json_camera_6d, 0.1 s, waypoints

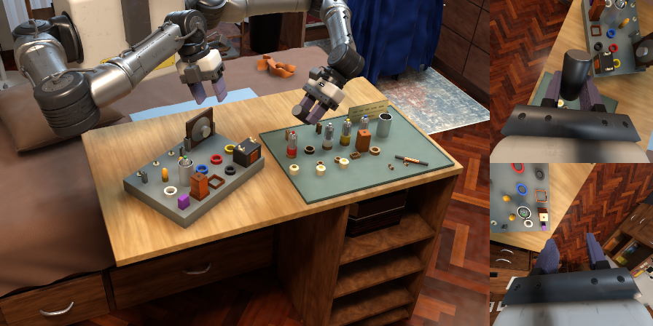R -80 -161 1315, 30 82 49, 89 -5 -46, 47. L 165 -127 1473, -58 81 11, -59 -51 63, 32. Base. Camera 1829, 1 -78 -62
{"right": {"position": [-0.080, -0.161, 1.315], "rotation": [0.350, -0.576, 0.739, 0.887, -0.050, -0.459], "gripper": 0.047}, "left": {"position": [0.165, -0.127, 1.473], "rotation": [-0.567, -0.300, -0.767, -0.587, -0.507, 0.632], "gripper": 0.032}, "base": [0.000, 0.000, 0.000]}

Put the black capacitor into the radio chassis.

{"right": {"position": [-0.053, -0.194, 1.333], "rotation": [0.125, -0.616, 0.778, 0.925, -0.212, -0.316], "gripper": 0.047}, "left": {"position": [0.103, -0.150, 1.447], "rotation": [-0.527, -0.484, -0.699, -0.418, -0.568, 0.709], "gripper": 0.001}, "base": [0.000, 0.000, 0.000]}
